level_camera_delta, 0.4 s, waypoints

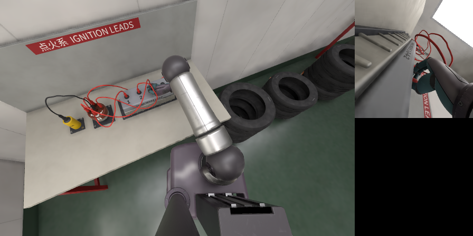R -169 706 567, -76 15 64, -65 -3 -76, 10, tips 13 35 124, 24 59 125, 6 61 124, -10 43 56, -22 42 51. Base. Camera 838, 0 90 43, 100 0 0

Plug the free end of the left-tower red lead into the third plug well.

R500510502486501501490t513552462i494472485m498472483r500499501l501499501 B500500500
